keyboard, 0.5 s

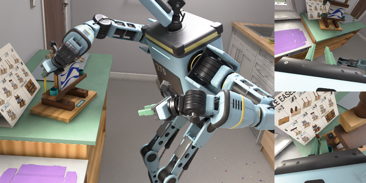R -381 535 1165, -61 70 38, 54 0 84, 7. L 72 517 871, -72 49 49, 57 0 82, 32. Base. Camera 765, 4 45 89, 100 -8 0

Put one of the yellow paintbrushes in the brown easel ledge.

R> f11 x3
